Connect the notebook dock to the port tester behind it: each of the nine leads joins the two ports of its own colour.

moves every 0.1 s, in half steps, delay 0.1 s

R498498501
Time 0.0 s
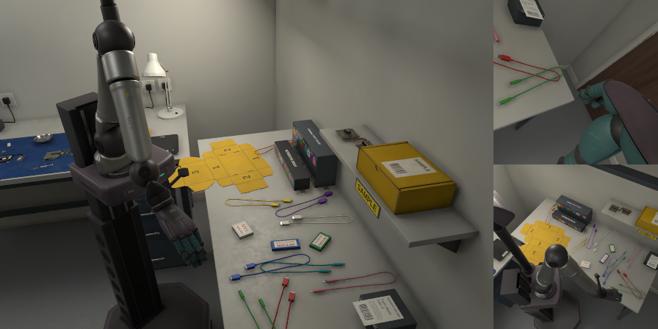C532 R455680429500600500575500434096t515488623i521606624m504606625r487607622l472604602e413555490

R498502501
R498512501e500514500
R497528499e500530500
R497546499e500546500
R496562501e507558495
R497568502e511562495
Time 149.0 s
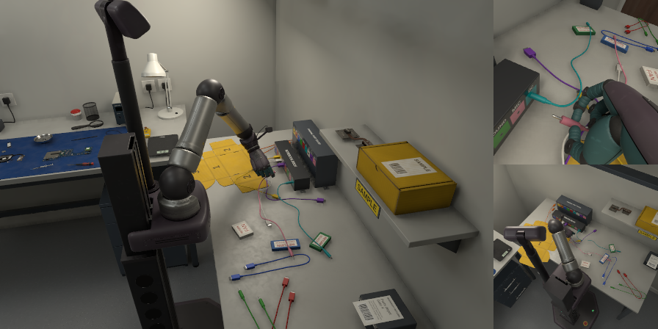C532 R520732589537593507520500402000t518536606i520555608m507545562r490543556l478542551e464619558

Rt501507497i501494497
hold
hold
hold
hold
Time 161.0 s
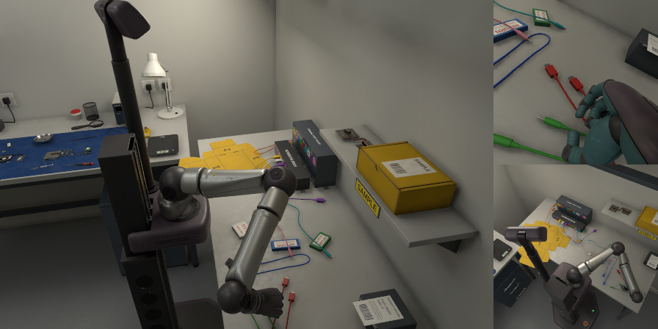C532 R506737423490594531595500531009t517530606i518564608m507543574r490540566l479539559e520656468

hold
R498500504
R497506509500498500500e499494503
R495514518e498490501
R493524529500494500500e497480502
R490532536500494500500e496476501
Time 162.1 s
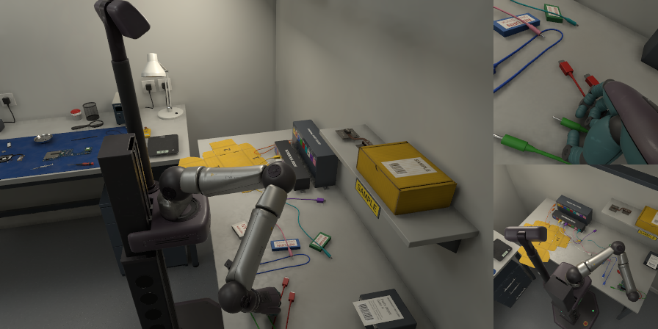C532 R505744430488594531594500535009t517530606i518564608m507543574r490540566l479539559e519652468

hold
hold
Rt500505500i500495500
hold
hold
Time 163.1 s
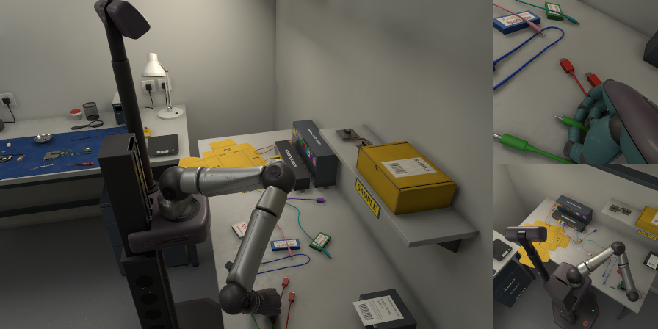C532 R505745430489594531594500535001t518534606i518557608m507543574r490540566l479539559e519652467

Rt501512493i502489493m500500497r500500497l501500497
Rt501513493i502488493m500500497r500500497l501501497
Rt502514494i503487494m500500497r500500497l501501497
R498496501m500500497r500500497
R498490501i501487493m500500497r500500497l500500498
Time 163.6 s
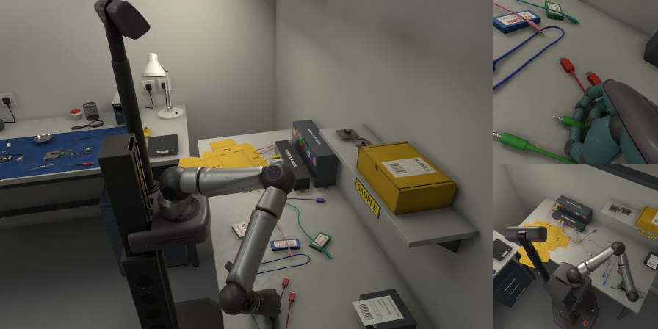C532 R505746430488594531594500535000t518536605i519556607m507543570r490540562l479540555e519653467

R498484501t502514492m500500497r500500497l500500498
R498476501t501512493i502489493m500500497l500500498
R498474501t501507496i502493496m500500497r500501497l500501498
R498476501t501505497i500495497m500500497l500501498
Rm500501498
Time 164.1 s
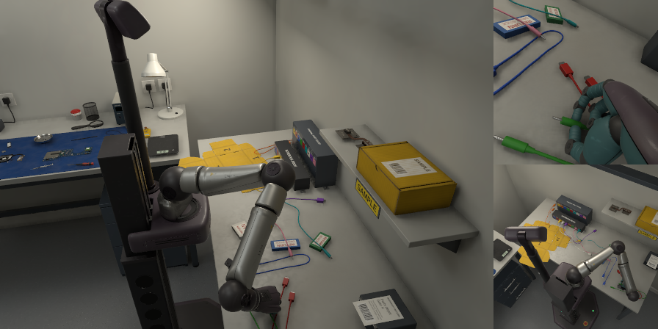C532 R505742430488594531594500535000t517536606i521555607m507543565r490541558l479541552e519650468

Rm500501498r499501499l500501499
R496496501m500501499
hold
Rr500502499
hold
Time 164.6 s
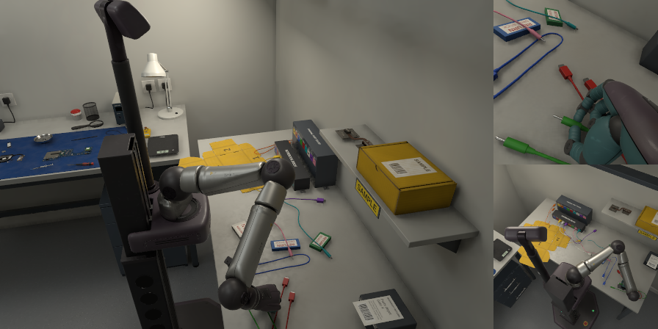C532 R505741430488594531594500535000t518536605i519556607m507545563r490542556l478542551e518649469

R498496501
R499486498500502500500e492478496
R499472496500504500500e483454492
R499444488500510500500
R499416481500514500500
R502390474499520498500
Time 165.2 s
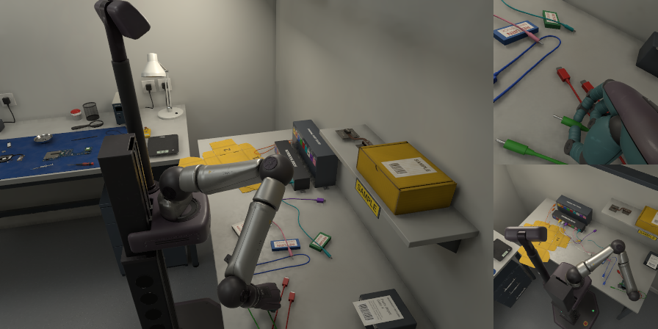C532 R505738429489594531594500533000t518536605i519556607m507545563r490543556l478542551e517644468

R502372472500522500500e461406517
R501364470500524500500e449394518
R501360470500524500500
R501358470500524500500
R502358472500524500500
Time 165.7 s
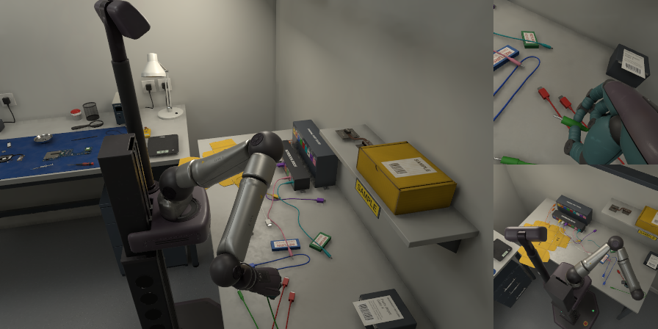C532 R506714423493594532598500519000t518536605i519556607m507545563r490543556l478542551e509626471

R506356477500522500500e444420536
R505356479500522500500e436416537
R508356483500520500500
R509356484500518500500
R511356485500518500500
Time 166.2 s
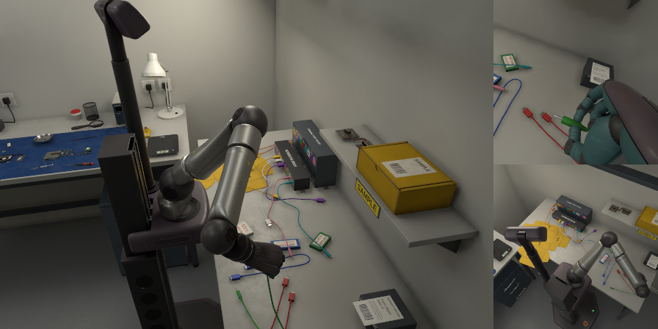C532 R508686419498595533600500504000t518536605i519556607m507545563r490543556l478542551e498610478

R511356485502518499500e434442531
R510356486502518499500e433446526
R510356486500518500500t501507497i501494497
R510356486500518500500t501508496i501493496
R511358485500518500500t501510495i502491495e452470511
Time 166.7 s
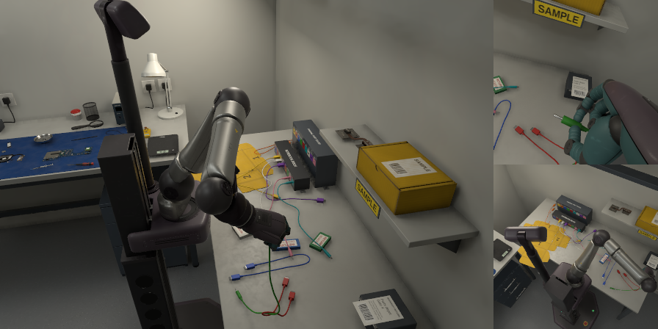C532 R510658416502594533600500492000t518536605i519556607m507545563r490543556l478542551e486599484

R511358485500518500500t501511494i502490494e446470503
R510358486499516498500t502513493i503489493e452474497
R510364486499516498500t502514493i502487492
R509378489500514500500e471486486
R509404492502512499500e471486486
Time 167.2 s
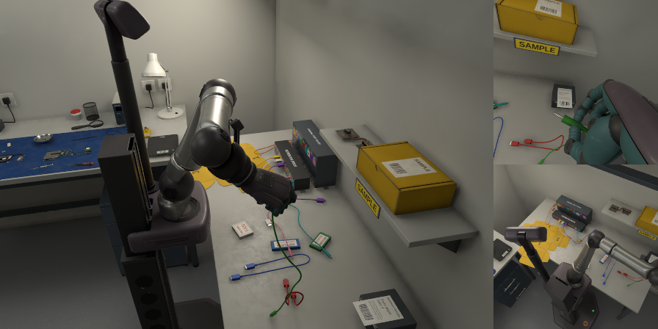C532 R513631412506595532598500480000t518536605i519556607m507545563r490543556l478542551e477594485

R505432494502510499500e475488488
R501460497
hold
hold
hold
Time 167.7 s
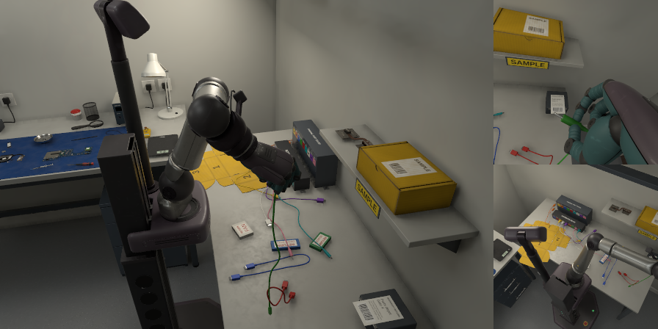C532 R514617411508594532597500474000t518537606i520556608m507545563r490543556l478542551e474592483

hold
hold
hold
hold
hold
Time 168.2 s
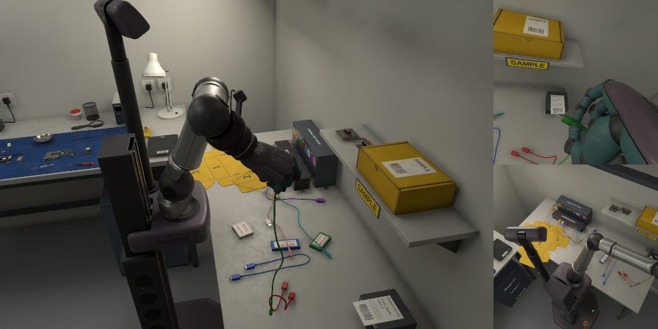C532 R514617411508594532597500474000t518537606i520556608m507545563r490543556l478542551e473592483

hold
hold
hold
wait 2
R504498499
R514496495500502500500
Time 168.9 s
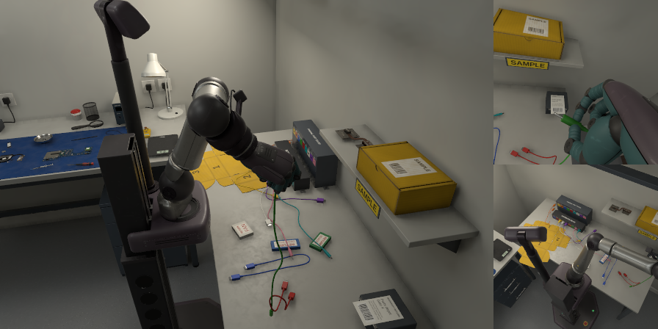C532 R514617411508594532597500474000t518537606i520556608m507545563r490543556l478542551e473592483

R530494491500504500500
R547494487500506500500
R562492484500508500500t501509495i501490494
R570492481500508500500t501504498i500494497m500501499
R570492481499510498500i500494496
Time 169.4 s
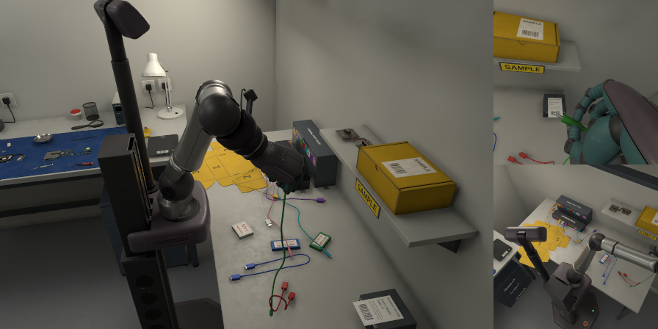C532 R521616409509594532596500472000t518537606i520556608m507545563r490543556l478542551e477594481

R565492482499508498500
R551494487499508498500
R538494491t501507497i501493496m500500501
Rt501509496i501492495
Rt501510495i502490494
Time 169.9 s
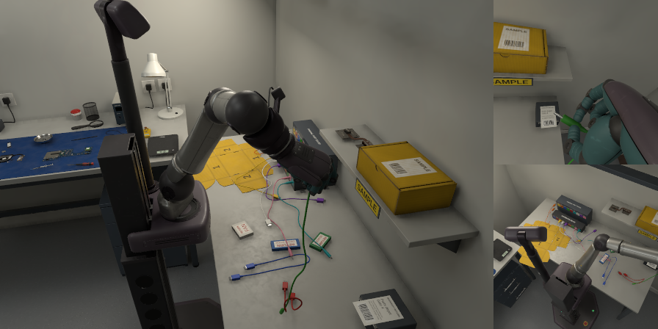C532 R533615406511594531594500467000t519536606i519556607m507546562r490543556l478542551e482598476

Ri502491495
Rt501505498i501495497
Ri499494496
hold
Rt500505497
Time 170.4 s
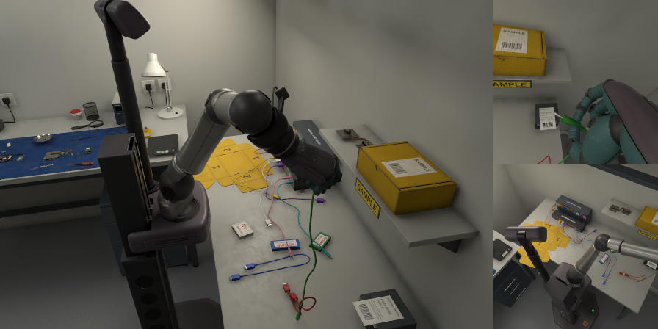C532 R534615406511594531594500466000t519536606i519556608m507546563r490543556l478542551e482598476

hold
hold
R496498501
hold
hold
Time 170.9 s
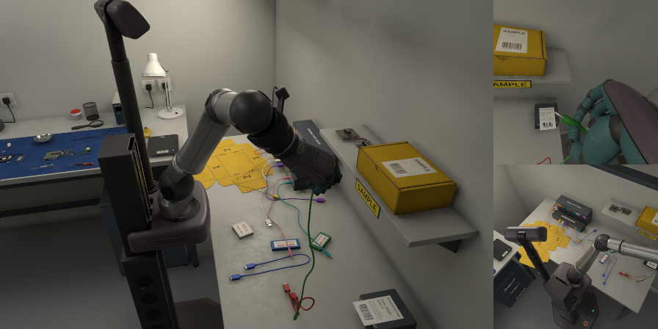C532 R534615406511594531594500466000t519536606i519556607m507546563r490543556l478542551e482598476

hold
hold
R495488506
R492476510500502500500
R488452521500504500500
R482432530500506500500
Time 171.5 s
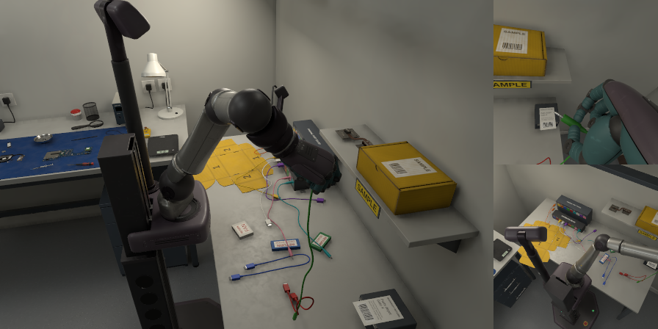C532 R534614406511594531594500466000t519536606i519556607m507546563r490543556l478542551e482598476

R478412539500508500500
R476402543500510500500
R476400543500510500500
R477406540500508500500
R481424532500506500500t500506497
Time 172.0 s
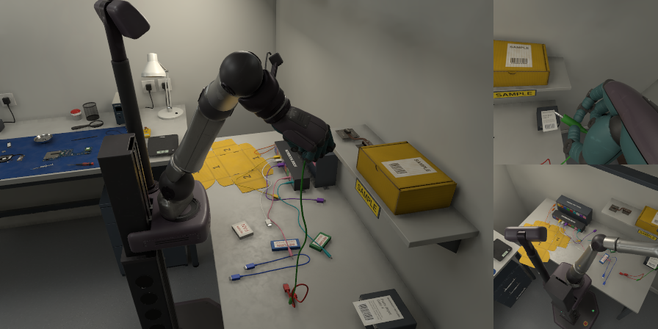C532 R531598413513594530592500461000t519536606i519556607m507546563r490543556l478542551e477595478

R485444525t500508496i501493495
R491468516t500510496i502491495
R493484507500502500500t500505498i501495497
hold
hold
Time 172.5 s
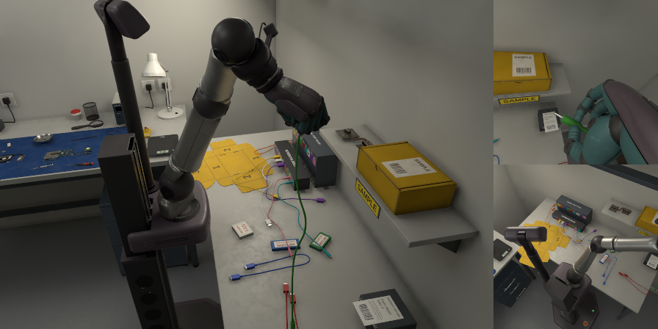C532 R528588417514595530591500458000t518536606i519556607m507546563r490543556l478542551e474594477

R498500501
hold
hold
hold
B500504500
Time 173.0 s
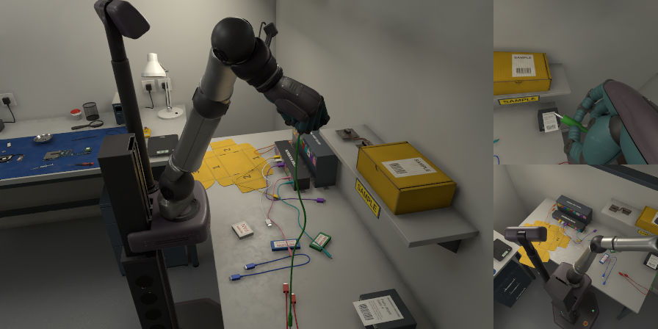C532 R528588417514595529591500458000t518536606i519556607m507546563r490543556l478542551e474594477

B500514500
B500527500
R495496511500500500500 B500540500
B500551500
B500560500
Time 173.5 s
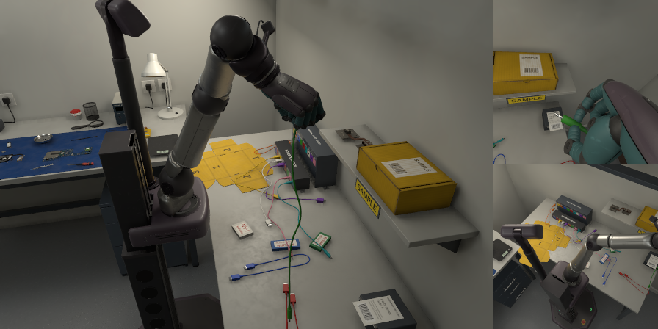C532 R527588426514594530591500458000t518536606i519556607m507546563r490543556l478542551e472594487

B500565500
B500568500
B500568499
B500566499
B500560500
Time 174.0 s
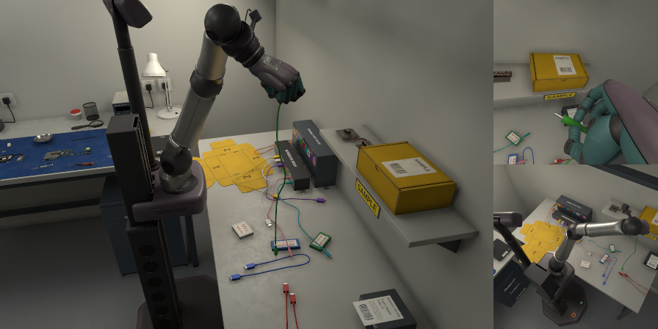C532 R521587459514594530591500458000t518536606i519556607m507546563r490543556l478542551e467594518

B500553500
B500544500
B500533500
B500520500
hold
